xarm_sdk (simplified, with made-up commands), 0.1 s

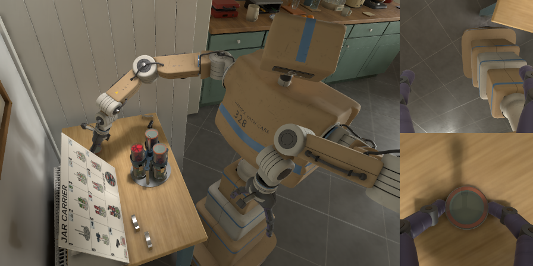R 509 -523 17, 24 -28 -93, -75 -66 0, 49, tips 0 -32 146, 0 33 147. L 295 195 273, 0 0 -100, -1 -100 0, 126, tips 0 75 146, 0 -74 147. Base. Camera 699 348 955, -50 -51 -70, -78 62 10
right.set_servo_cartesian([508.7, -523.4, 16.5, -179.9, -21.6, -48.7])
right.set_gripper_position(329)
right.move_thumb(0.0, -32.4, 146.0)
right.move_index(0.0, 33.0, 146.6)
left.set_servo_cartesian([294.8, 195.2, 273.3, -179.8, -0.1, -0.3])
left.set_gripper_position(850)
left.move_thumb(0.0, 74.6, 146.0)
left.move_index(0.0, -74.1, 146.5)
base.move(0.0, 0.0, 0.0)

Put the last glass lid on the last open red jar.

right.set_servo_cartesian([508.5, -523.4, 18.4, -179.9, -21.6, -48.7])
right.set_gripper_position(223)
right.move_thumb(0.0, -20.4, 143.0)
right.move_index(0.0, 15.9, 142.6)
left.set_servo_cartesian([294.9, 195.3, 273.3, -179.9, 0.0, -0.3])
